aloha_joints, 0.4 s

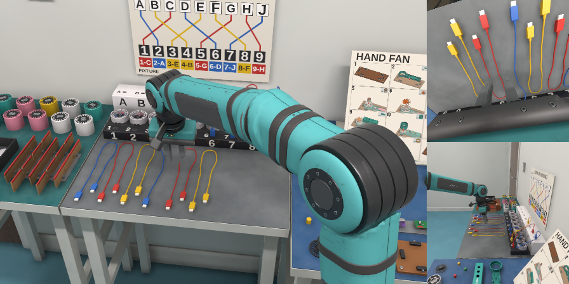R joints -3 8 101 -7 64 43, 751 14 868, 13 -10 -99, 60 80 0, 24. Base. Camera -111 387 1607, 70 -39 -59, -49 -87 0
[-0.054, 0.135, 1.759, -0.117, 1.123, 0.744, 0.22, 0.000, 0.000, 0.000]

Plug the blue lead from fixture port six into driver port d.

[-0.065, 0.199, 1.666, 0.139, 1.425, 0.688, 0.22, 0.000, 0.000, 0.000]
